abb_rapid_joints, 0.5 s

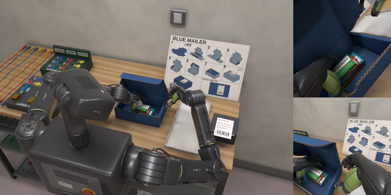R joints 38 38 -19 108 61 -74 41, 527 -155 973, 1 60 -80, 99 8 7, 53, tips 15 13 124, 20 82 125, 4 80 125, -13 81 122, -27 83 109. L joints 87 24 -101 101 47 -64 75, 520 6 866, 3 -1 -100, -96 27 -3, 96, tips 15 10 123, 21 -102 125, 4 -103 126, -12 -103 122, -28 -101 104. Torso joints 378. Base. Camera -419 -379 1868, 70 25 -67, 31 -95 -3
T_ROB_R: MoveAbsJ [38.1,37.5,-18.9,108.4,61.3,-74.3,41.3], vmax, fine, tool0;
T_ROB_R: g_MoveTo 53.1;
T_ROB_R: Set_thumb [14.6,13.1,124.2];
T_ROB_R: Set_index [19.7,82.0,125.3];
T_ROB_R: Set_middle [3.6,80.3,125.1];
T_ROB_R: Set_ring [-12.8,80.6,121.8];
T_ROB_R: Set_little [-27.2,82.6,109.1];
T_ROB_L: MoveAbsJ [87.3,23.5,-101.3,100.8,46.8,-63.8,75.5], vmax, fine, tool0;
T_ROB_L: g_MoveTo 96.0;
T_ROB_L: Set_thumb [14.7,9.5,123.1];
T_ROB_L: Set_index [21.0,-102.1,125.3];
T_ROB_L: Set_middle [4.0,-102.8,125.5];
T_ROB_L: Set_ring [-12.5,-102.7,121.8];
T_ROB_L: Set_little [-28.1,-101.4,103.5];
Set_torso [377.5];
Set_base [0.0,0.0,0.0];

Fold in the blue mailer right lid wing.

T_ROB_R: MoveAbsJ [34.0,30.8,-27.2,120.2,30.5,-70.4,49.5], vmax, fine, tool0;
T_ROB_R: g_MoveTo 50.9;
T_ROB_R: Set_thumb [14.7,12.7,124.0];
T_ROB_R: Set_index [21.7,77.2,125.3];
T_ROB_R: Set_middle [3.6,80.4,124.9];
T_ROB_R: Set_ring [-12.7,80.4,121.7];
T_ROB_R: Set_little [-27.3,82.8,109.0];
T_ROB_L: MoveAbsJ [86.3,23.4,-101.9,100.5,45.5,-63.0,75.9], vmax, fine, tool0;
T_ROB_L: g_MoveTo 82.4;
T_ROB_L: Set_thumb [15.8,4.6,123.9];
T_ROB_L: Set_index [21.3,-101.8,125.3];
T_ROB_L: Set_middle [5.3,-103.4,125.2];
T_ROB_L: Set_ring [-12.6,-103.6,121.9];
T_ROB_L: Set_little [-28.2,-101.4,103.5];
